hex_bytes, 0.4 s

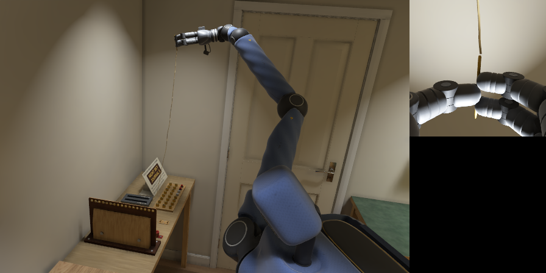R -138 72 1550, -97 24 3, -6 -14 -99, 0, tips 0 -8 158, 15 8 160, -15 8 160. Base. Camera 1073, 2 33 94, 100 -7 0

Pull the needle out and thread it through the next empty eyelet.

A7C9E7D8F84EB296FFFFF800800800800800800800800800800800800
